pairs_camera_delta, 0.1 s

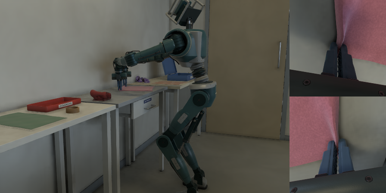R -171 -97 2302, 3 99 13, -99 1 12, 5. L -193 -60 2065, 3 99 16, 99 -1 -11, 4. Base. Camera 1048, 0 -99 -15

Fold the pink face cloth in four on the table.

R: position x=+10 y=-18 z=-3 rotation rx=+0.5 ry=-0.3 rz=+1.8 grip=+1 | L: position x=+9 y=-17 z=-4 rotation rx=+0.0 ry=-0.5 rz=+1.8 grip=-4 | base forward=+0 left=+0 turn_left=+0.0
